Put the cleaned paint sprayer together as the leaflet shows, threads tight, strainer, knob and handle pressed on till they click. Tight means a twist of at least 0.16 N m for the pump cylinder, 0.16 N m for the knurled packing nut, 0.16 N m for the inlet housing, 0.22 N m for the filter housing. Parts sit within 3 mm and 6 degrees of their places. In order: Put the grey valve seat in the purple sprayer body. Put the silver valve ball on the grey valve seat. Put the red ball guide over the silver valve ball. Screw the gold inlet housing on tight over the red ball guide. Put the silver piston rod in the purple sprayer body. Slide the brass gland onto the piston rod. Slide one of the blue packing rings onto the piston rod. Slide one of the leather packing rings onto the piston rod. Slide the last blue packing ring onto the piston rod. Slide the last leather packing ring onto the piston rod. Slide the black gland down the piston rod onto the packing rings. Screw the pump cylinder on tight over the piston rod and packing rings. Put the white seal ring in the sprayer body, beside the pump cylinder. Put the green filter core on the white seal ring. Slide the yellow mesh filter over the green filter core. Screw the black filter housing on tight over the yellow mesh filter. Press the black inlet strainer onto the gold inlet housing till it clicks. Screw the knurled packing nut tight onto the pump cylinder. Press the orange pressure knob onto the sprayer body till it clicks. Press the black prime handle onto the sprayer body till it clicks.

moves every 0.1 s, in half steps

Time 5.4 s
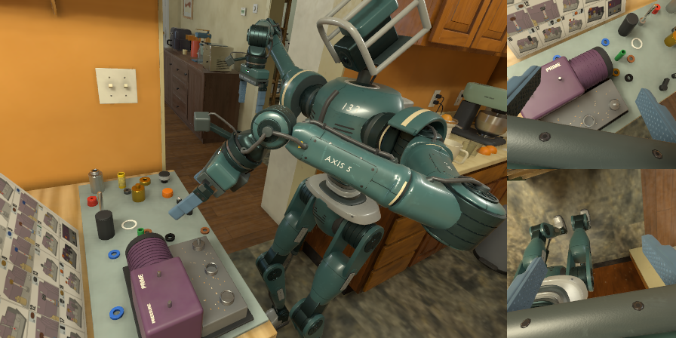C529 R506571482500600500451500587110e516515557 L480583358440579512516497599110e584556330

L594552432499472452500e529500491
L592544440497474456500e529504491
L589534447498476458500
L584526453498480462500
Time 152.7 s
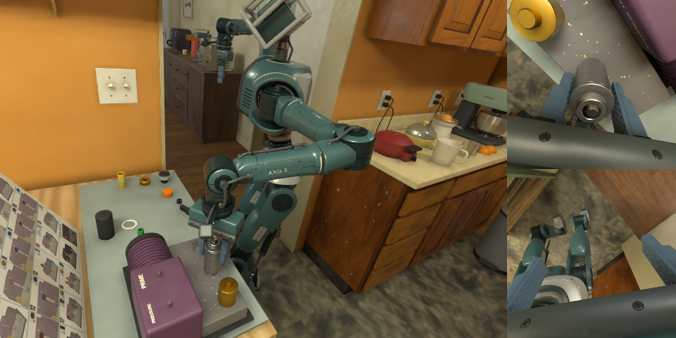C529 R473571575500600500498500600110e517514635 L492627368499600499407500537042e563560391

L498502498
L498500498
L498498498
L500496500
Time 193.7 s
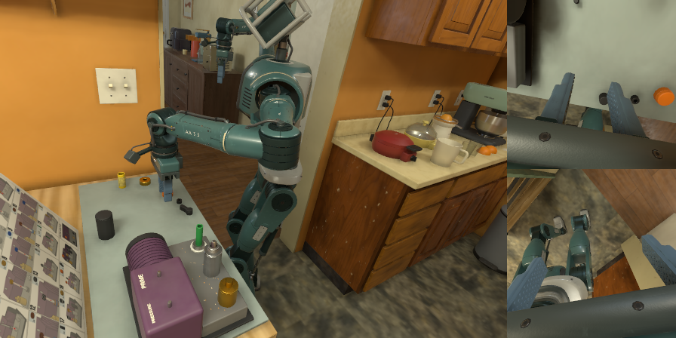C529 R473571575500600500498500600110e517514635 L451621415500600500450500587039e517559380

L425514574
L427514572
L427516572e401510534
L427516572e406506540
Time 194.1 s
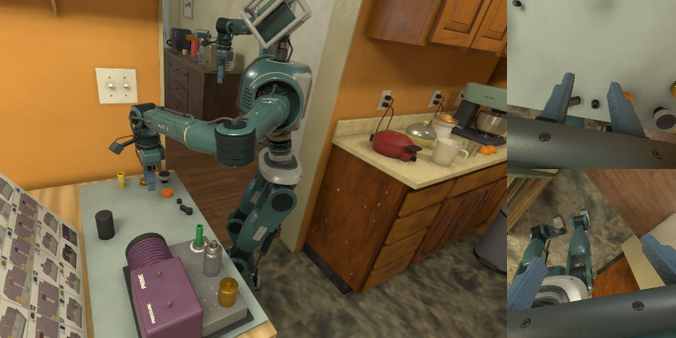C529 R473571575500600500498500600110e517514635 L435624430500600500450500587039e495562386

L425514572
L427514574
L427514574
L427516572
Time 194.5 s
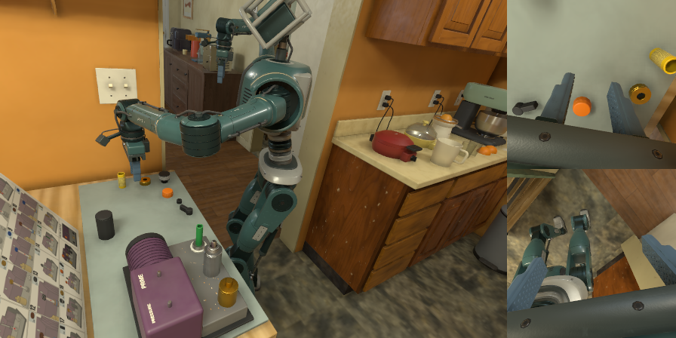C529 R473571575500600500498500600110e517514635 L419627446500600500450500587039e476565397

L427516572
L432514565
L443510556e450504561
L458508541e467500546
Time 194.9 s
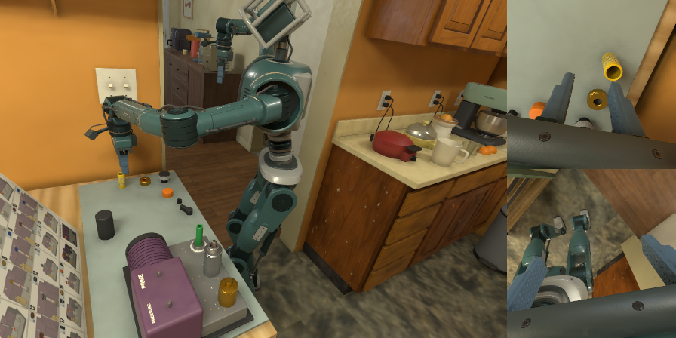C529 R473571575500600500498500600110e517514635 L405630460501600500450500587039e462567411

L472504525
L485502514
hold
hold
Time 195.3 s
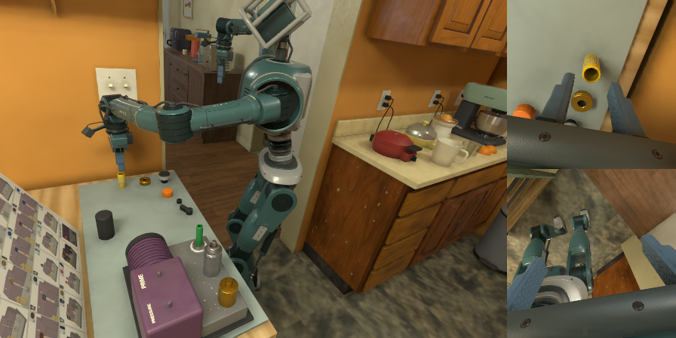C529 R473571575500600500498500600110e517514635 L401631463500600500450500587039e459567416

hold
L500512500
L500524500
L500540500
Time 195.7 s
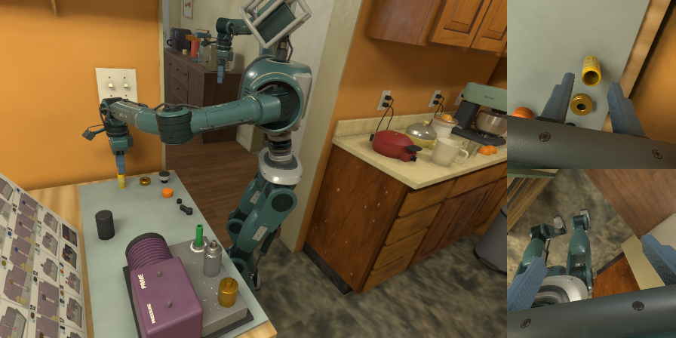C529 R473571575500600500498500600110e517514635 L401634463500600501450499587039e459569416

L500550500
L500548500
L500536498
L500522498
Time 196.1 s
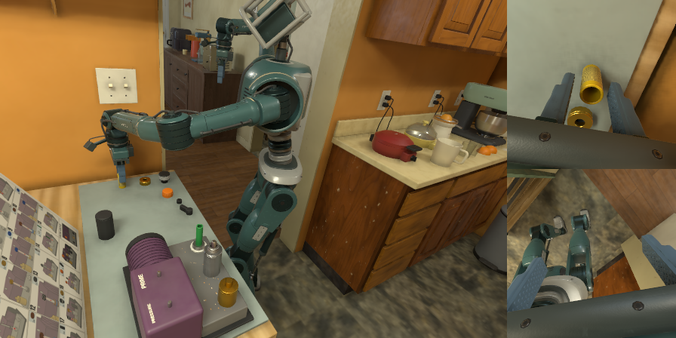C529 R473571575500600500498500600110e517514635 L401643463500600501450499587039e459573417

L500514500
L500508502
hold
L500500500
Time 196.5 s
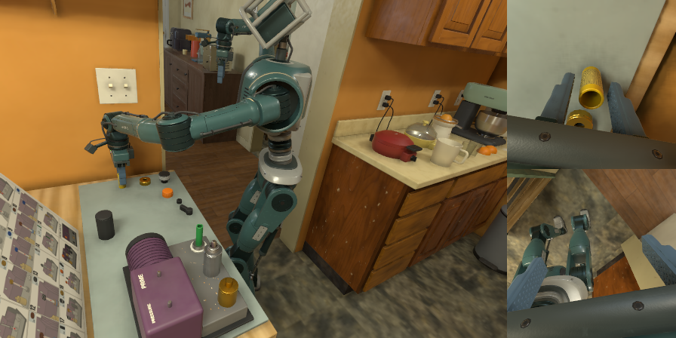C529 R473571575500600500498500600110e517514635 L401645463500600501450499587039e459574417

L500498500500498500479
hold
L500500500500500500500
hold
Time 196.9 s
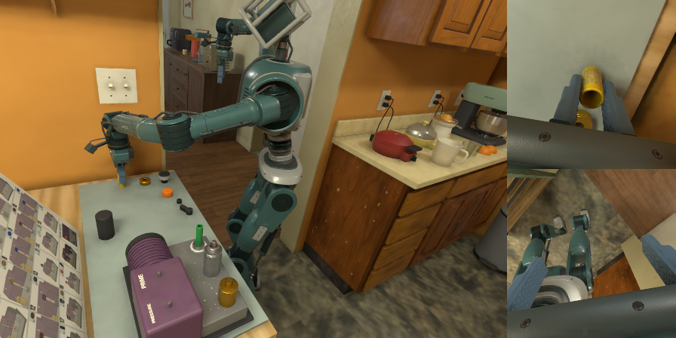C529 R473571575500600500498500600110e517514635 L401645463500600501450499586023e459574417

hold
hold
L500500498500500500494
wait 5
L500486502
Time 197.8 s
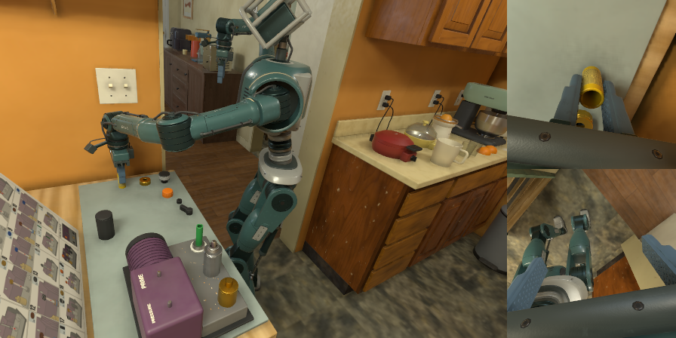C529 R473571575500600500498500600110e517514635 L401645463500600501450499586023e459574417

L500468500
L505442493e504468483
L518426482e513458469
L540434460
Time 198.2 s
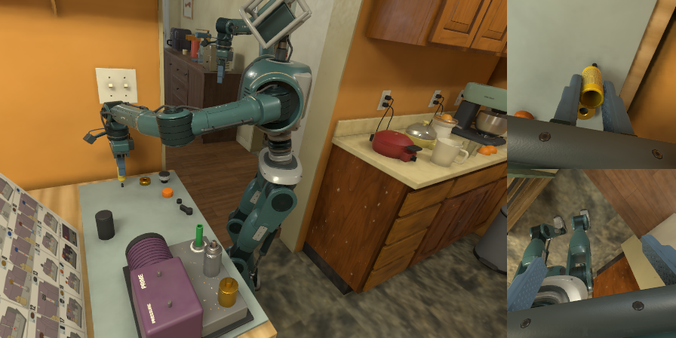C529 R473571575500600500498500600110e517514635 L403634462499600501450499587023e461568414

L562458439
L573472428
L575478426
L575480426
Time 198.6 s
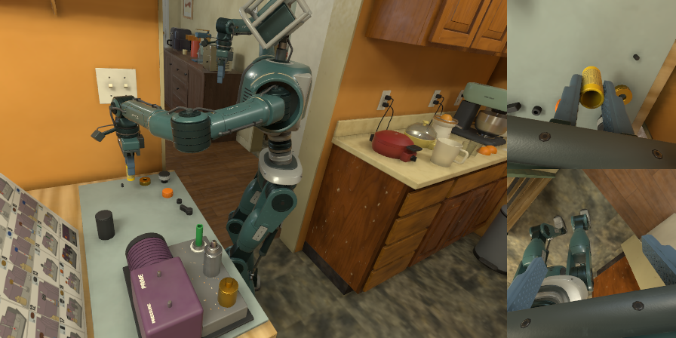C529 R473571575500600500498500600110e517514635 L417626448499600501450499586023e474564398

L575480426
L575480426
L575480426
L575480426
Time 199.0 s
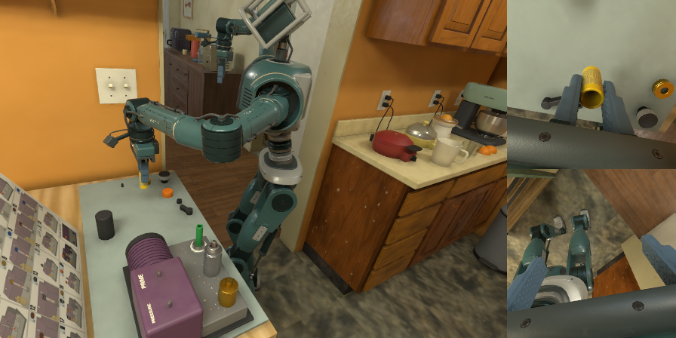C529 R473571575500600500498500600110e517514635 L433622432499600501450499587023e493562386

L575478426
L575478426
L575480426
L575480428
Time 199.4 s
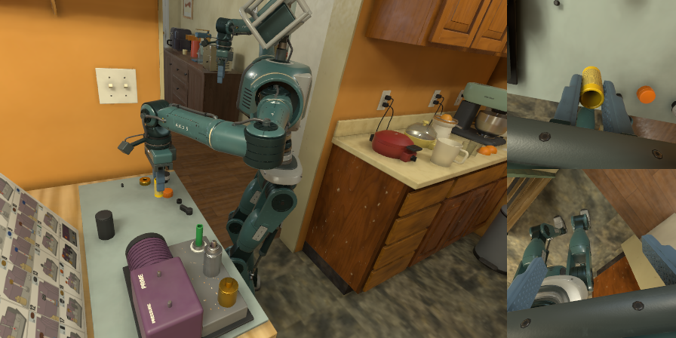C529 R473571575500600500498500600110e517514635 L447618419499600501450499587023e516559380

L575480428
L575478426
L573480426e600498510
L573480428e594502516
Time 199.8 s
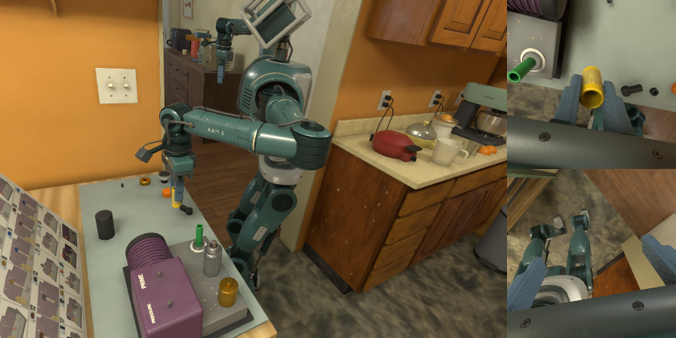C529 R473571575500600500498500600110e517514635 L465613401499600501450499587023e538557381

L571482430e587502521
L564486437e575498522
L553492448e556500520
L536494464
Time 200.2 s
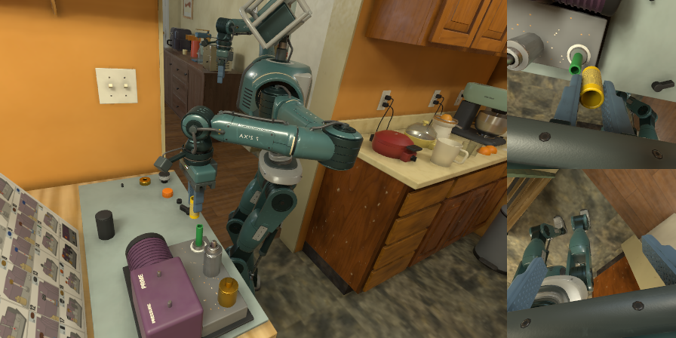C529 R473571575500600500498500600110e517514635 L477610390499600501450499587023e554558386

L520496478
L509498491
hold
hold
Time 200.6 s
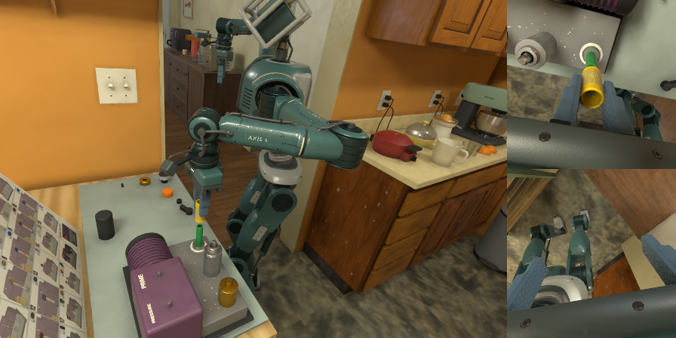C529 R473571575500600500498500600110e517514635 L481609386500600500450500587023e557558387

hold
L500512500
L502522500
L502524500
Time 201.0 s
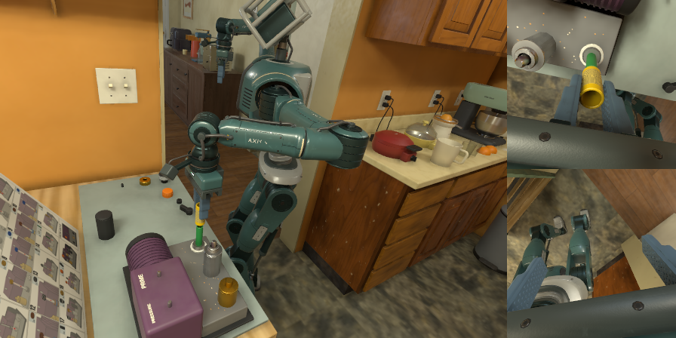C529 R473571575500600500498500600110e517514635 L482612386500600500450500587023e557557388

L500522500
L500522500
L500524500
L500536500
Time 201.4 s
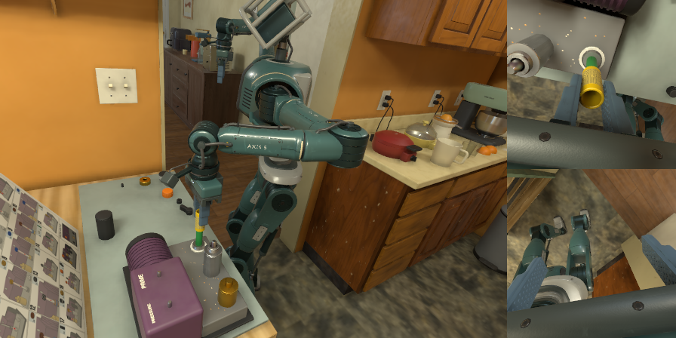C529 R473571575500600500498500600110e517514635 L482616386500600500450500587023e557557388

L500550500
L500554498e494504497
L500546500e492506497
L500532500e498504498
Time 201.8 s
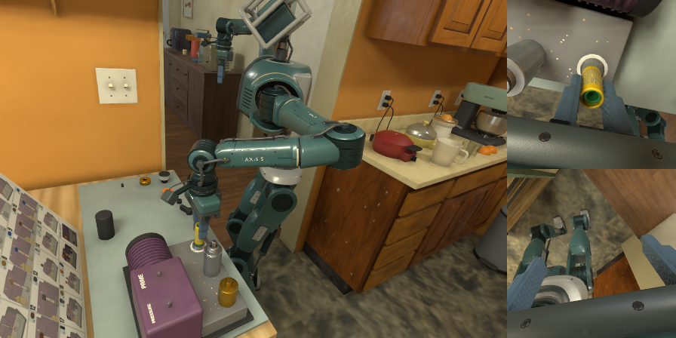C529 R473571575500600500498500600110e517514635 L482627386500600501450500586023e556557387

L500518500
L500508500
hold
hold
L500500500
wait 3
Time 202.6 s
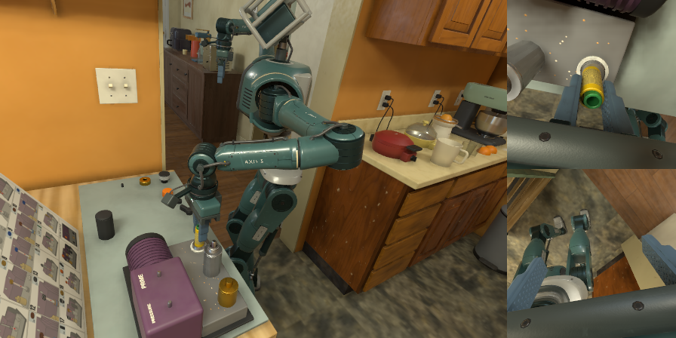C529 R473571575500600500498500600110e517514635 L482629386500600500450499586023e555557387

L500500500500500500515
L500500500500500500512
hold
hold
hold
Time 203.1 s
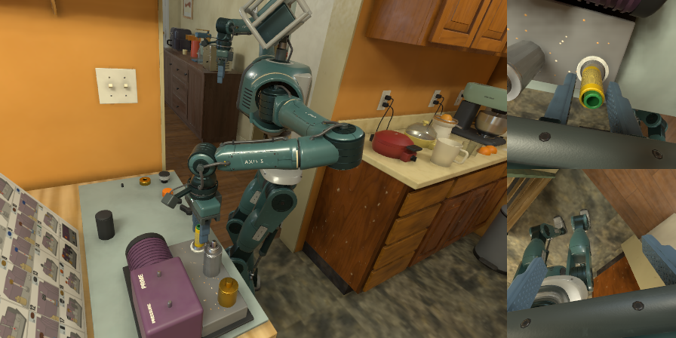C529 R473571575500600500498500600110e517514635 L482629386500600500450500586035e555557387

L500490500
L498476500
L490452503
L476432504500498500522
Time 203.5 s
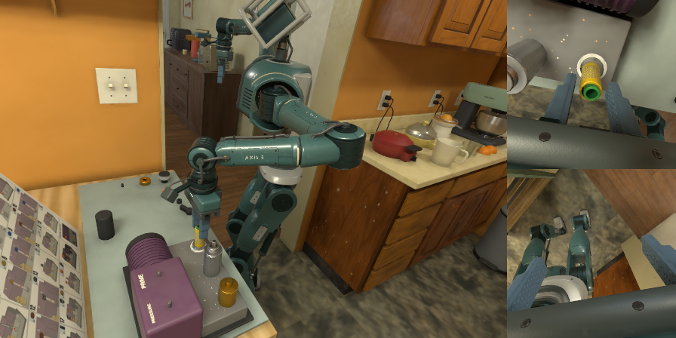C529 R473571575500600500498500600110e517514635 L481624386500600500450500586035e556557387

L445446514500494500500
L416482521500490500500
L398508525500490498500
L394514525500490500500
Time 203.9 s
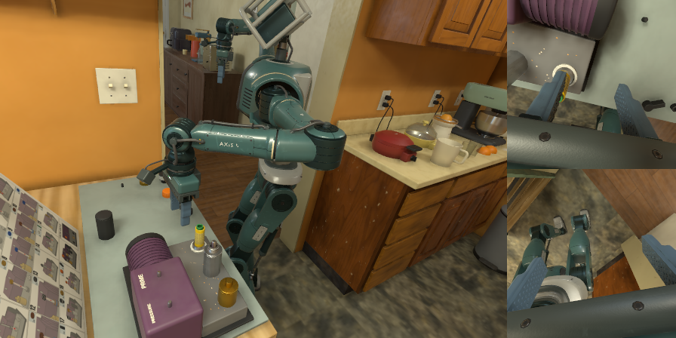C529 R473571575500600500498500600110e517514635 L465618389500600500445500583057e540558382

L396516527500490500500
L398516527500490500500
L398518527500490502500
L396518525500490502500
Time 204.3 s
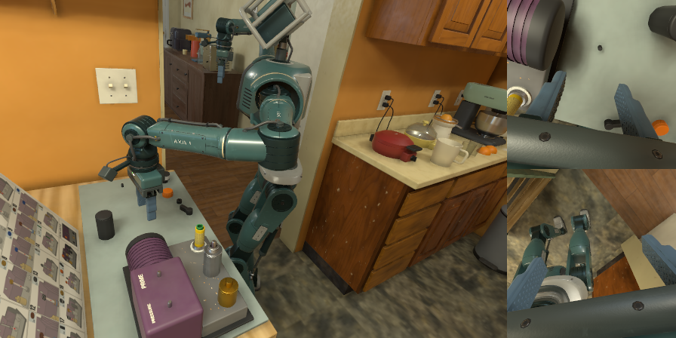C529 R473571575500600500498500600110e517514635 L446621394501600501440500580057e517560380

L398518525500490500500e395506519
L400518524498490500500e400500524
L410516523498490502500e417502529
L425512518500492502500
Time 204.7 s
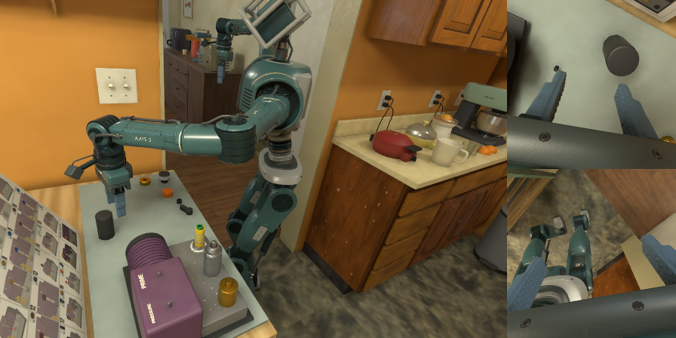C529 R473571575500600500498500600110e517514635 L425625399501600500434500575057e496561385

L447508512500496502500
L467506507500498502500
L484502504
L494500503
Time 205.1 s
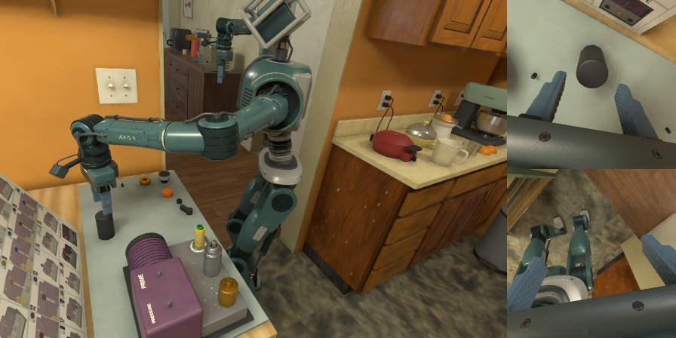C529 R473571575500600500498500600110e517514635 L414626402500600501431499573057e488562389

hold
hold
L500512498
L500526498
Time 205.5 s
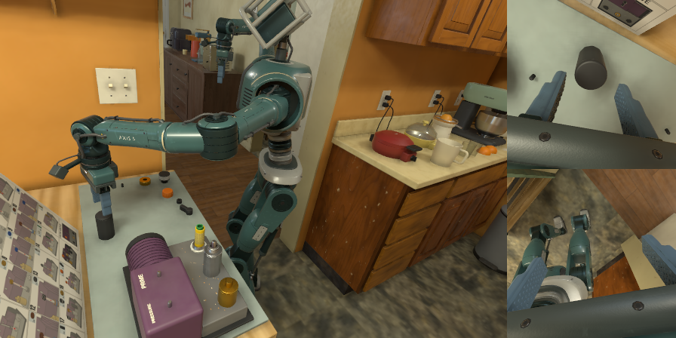C529 R473571575500600500498500600110e517514635 L414627402500600501431499573057e488562389

L502546500
L500556500
L500554500
L500544500
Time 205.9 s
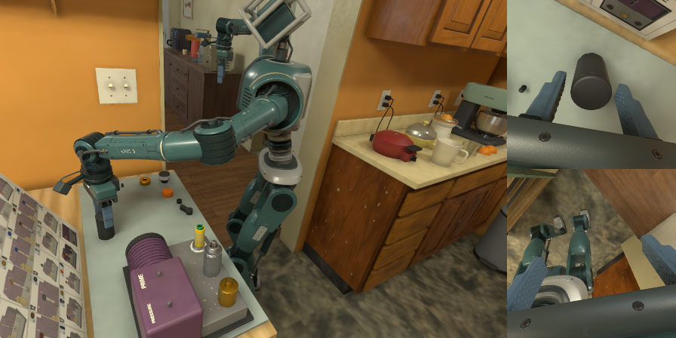C529 R473571575500600500498500600110e517514635 L414639402500600501432499573057e487566390

L500530500498498500500
L500518500
L500508500500500500500
hold
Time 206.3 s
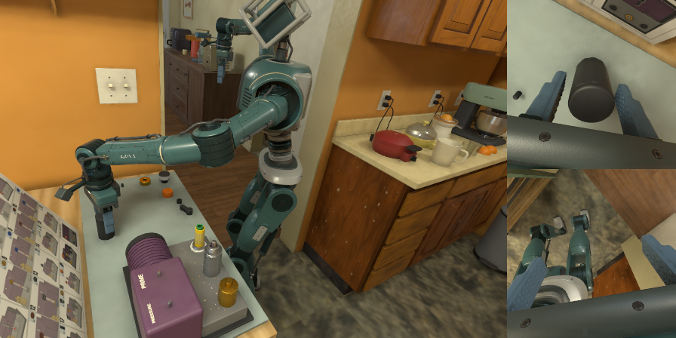C529 R473571575500600500498500600110e517514635 L414642402500600501431500572057e486567390

hold
L500498502500500500475
hold
L500500500
hold
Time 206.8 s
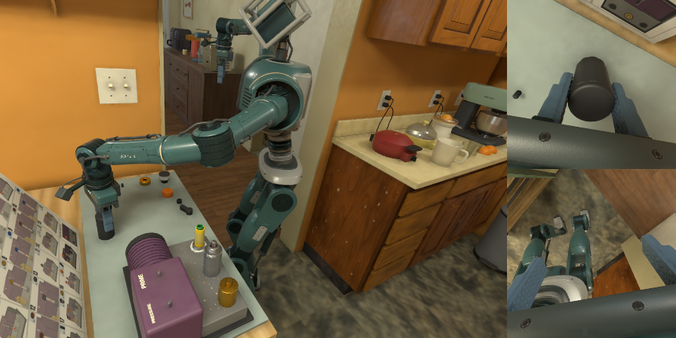C529 R473571575500600500498500600110e517514635 L414642402500600501431500572041e486567390

hold
hold
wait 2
L500486500
L502466500
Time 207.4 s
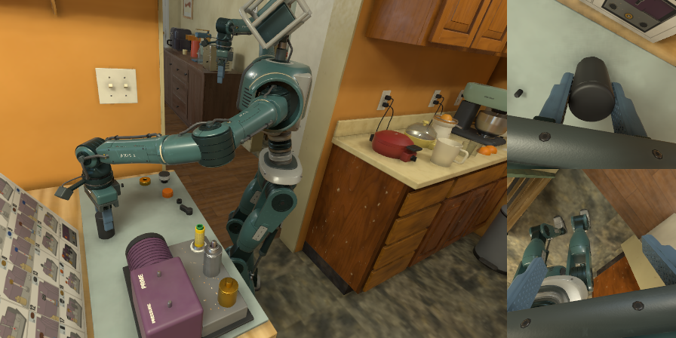C529 R473571575500600500498500600110e517514635 L414641402500600500431500572041e486567390

L510436497
L525416493
L555422486500496500500
L584440479500494500500
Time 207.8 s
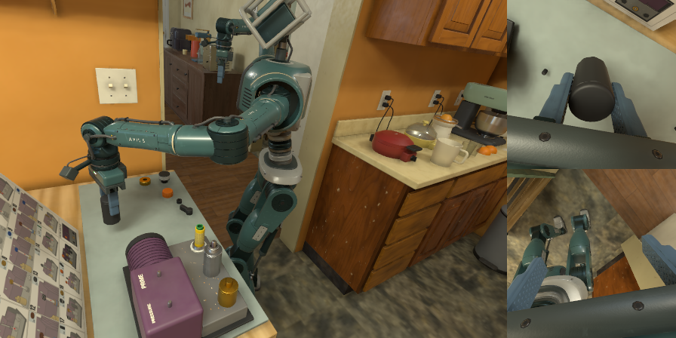C529 R473571575500600500498500600110e517514635 L423625400499600500430500571041e494562386

L598452474500494500500
L602456473502494498500
L600458476502494498500
L600460476
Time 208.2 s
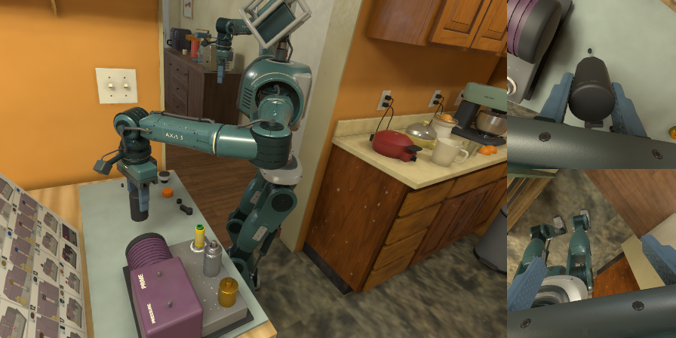C529 R473571575500600500498500600110e517514635 L444616395499600500427499568041e515559380

L602462475500496500500
Re500500500 L604464475500494500500e607502503
L606468473500492498500
L602476473502494498500
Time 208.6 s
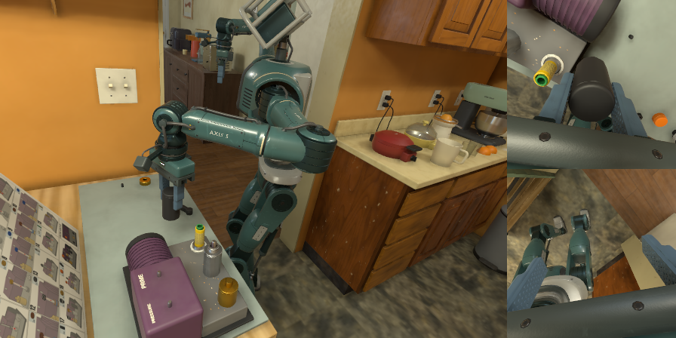C529 R473571575500600500498500600110e517514635 L466609389499600500424499565041e538559381

L594484476502496498500
L579490482500496498500
L555494486e550504519
L531496491500498500500e531508513
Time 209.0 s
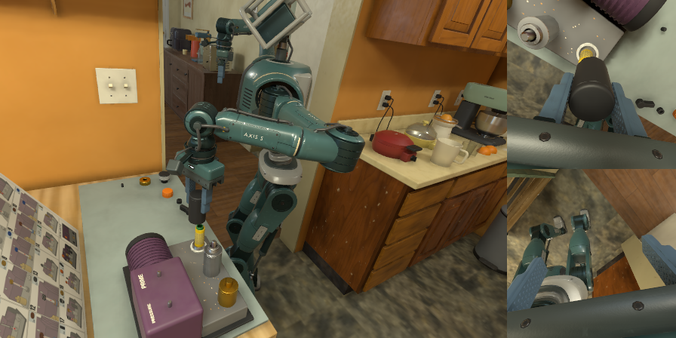C529 R473571575500600500498500600110e517514635 L479607386500600500423500564041e554559386

L514498497
L506500499
hold
hold
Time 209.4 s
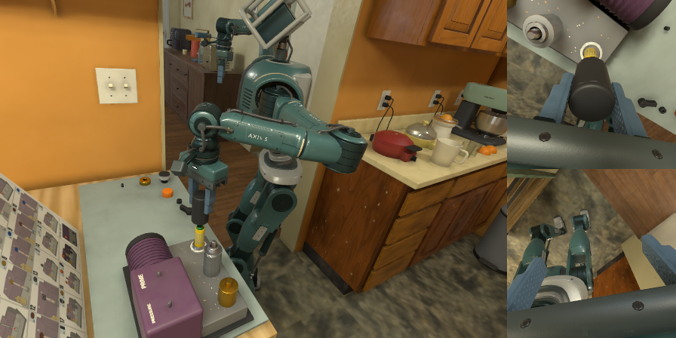C529 R473571575500600500498500600110e517514635 L481607386500600500423500563041e556560387

L500510500
L500520500
L500524500
L502522500
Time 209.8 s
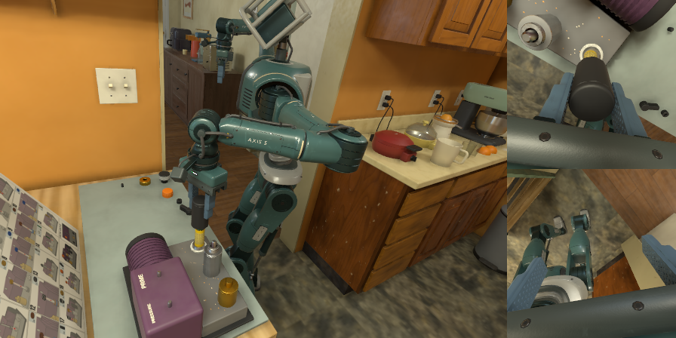C529 R473571575500600500498500600110e517514635 L481611386500600500423500563041e557560387

L500522500
L500526500
L500540500
L500552502
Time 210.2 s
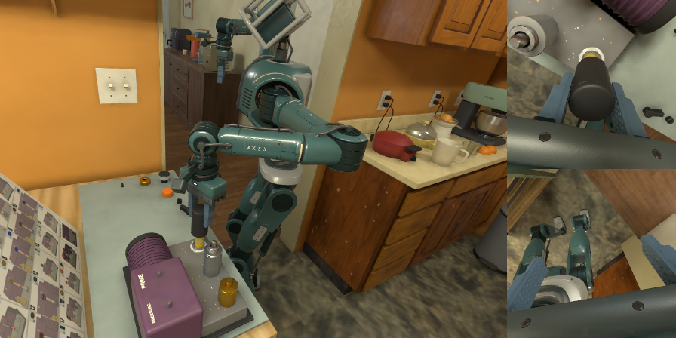C529 R473571575500600500498500600110e517514635 L482618386500600500423500563041e557559388

L500552500e498502496
L500544500e496504496
L500530500e496504498
L500516500
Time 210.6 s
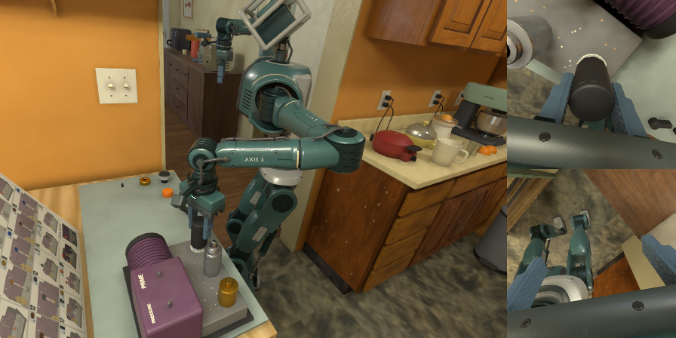C529 R473571575500600500498500600110e517515635 L481626386500600500423499563041e556560387

L500508500
hold
hold
hold
L502502500500546500500
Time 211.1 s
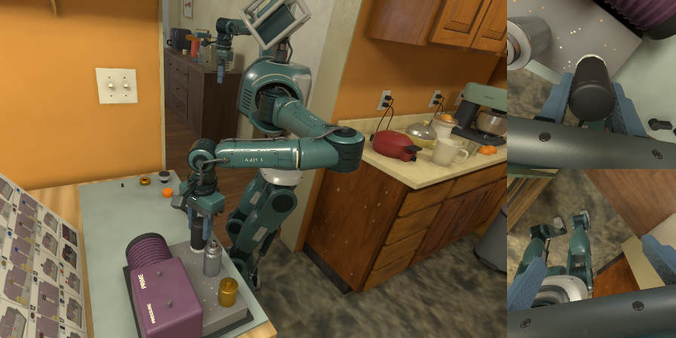C529 R473571575500600500498500600110e517515635 L481627386500600500424500565041e556560387

L502502500500594500500e500496498
L500502500500616500500
L500502500500618500500e500498498
L500502500500618500500
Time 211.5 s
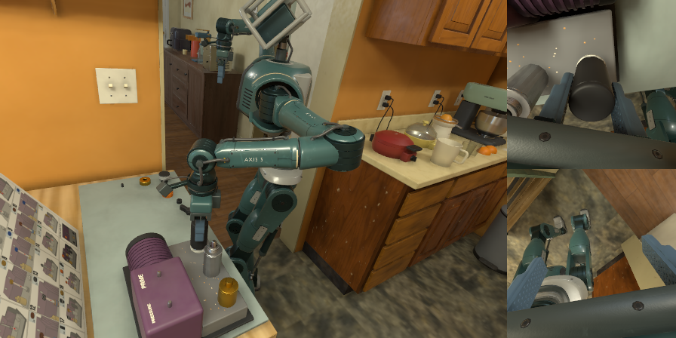C529 R473571575500600500498500600110e517514635 L481627386500600500486500599041e555559387

L500502500500618500500e504498500
L500502500500618500500
L500502500500618500500e504498500
L500502502500618502500
